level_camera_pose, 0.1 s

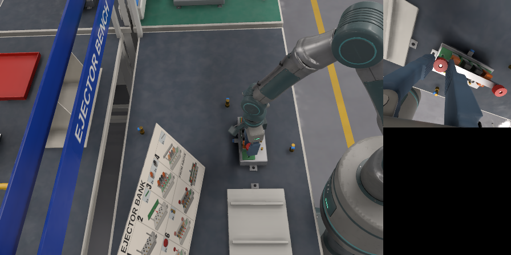R 137 1119 675, -1 100 0, -15 0 99, 28. Base. Camera 1227, -5 83 56, 100 6 0
R534780419499600500485500599028 B500500500

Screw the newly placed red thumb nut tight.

R534779419499600500486500599018
